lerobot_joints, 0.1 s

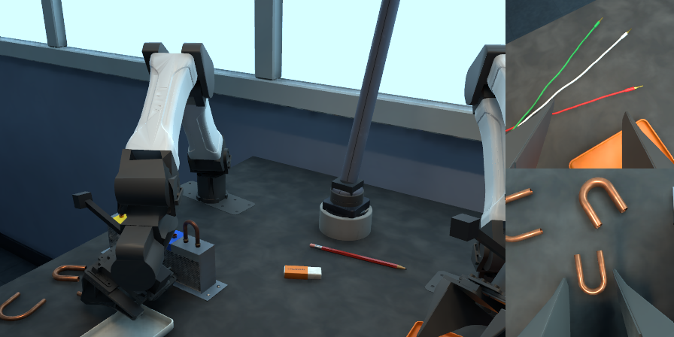R joints 33 40 84 65 116 -69, 438 -187 17, 12 -44 -89, -97 -24 -2, 50. L joints -32 -42 160 29 58 120, 307 308 87, 67 -21 -71, -52 -82 -25, 75. Camera 820 448 507, -71 -59 -38, -64 77 -1
{"right_j1.pos": 33.0, "right_j2.pos": 39.8, "right_j3.pos": 84.0, "right_j4.pos": 64.8, "right_j5.pos": 115.8, "right_j6.pos": -68.7, "right_grip.pos": 66, "left_j1.pos": -31.6, "left_j2.pos": -42.0, "left_j3.pos": 159.8, "left_j4.pos": 29.0, "left_j5.pos": 57.7, "left_j6.pos": 120.0, "left_grip.pos": 100}

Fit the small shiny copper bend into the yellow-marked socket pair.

{"right_j1.pos": 33.2, "right_j2.pos": 40.1, "right_j3.pos": 84.2, "right_j4.pos": 64.7, "right_j5.pos": 116.0, "right_j6.pos": -67.8, "right_grip.pos": 60, "left_j1.pos": -31.6, "left_j2.pos": -42.0, "left_j3.pos": 159.8, "left_j4.pos": 29.0, "left_j5.pos": 57.7, "left_j6.pos": 120.0, "left_grip.pos": 100}
